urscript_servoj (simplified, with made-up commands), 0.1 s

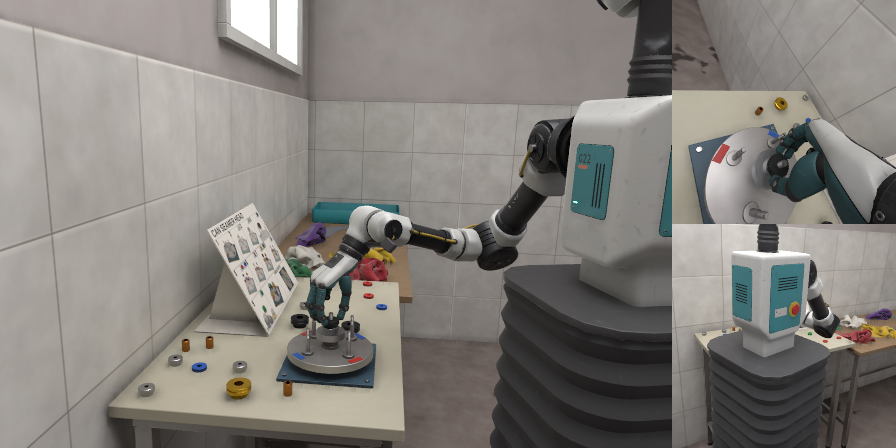R joints -5 42 118 46 -70 -4, 417 -335 961, -1 -1 -100, 92 39 -1, 31, tips 15 23 125, 24 69 126, 6 70 125, -10 40 66, -21 39 59. Torso joints 451. Base. Camera 570 702 1379, -15 -97 -20, -99 15 2
servoj([-0.0813, 0.7417, 2.0623, 0.8084, -1.2154, -0.0636])
rq_move(172)
set_thumb([0.015, 0.023, 0.125])
set_index([0.024, 0.069, 0.126])
set_middle([0.006, 0.070, 0.125])
set_ring([-0.010, 0.040, 0.066])
set_little([-0.021, 0.039, 0.059])
set_torso([0.451])
set_base([0.000, 0.000, 0.0000])

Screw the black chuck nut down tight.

servoj([0.0027, 0.8075, 1.9374, 1.1587, -1.2617, -0.5193])
rq_move(214)
set_thumb([0.015, 0.027, 0.124])
set_index([0.023, 0.067, 0.125])
set_middle([0.006, 0.069, 0.124])
set_little([-0.021, 0.039, 0.060])
set_base([0.000, 0.000, -0.0001])
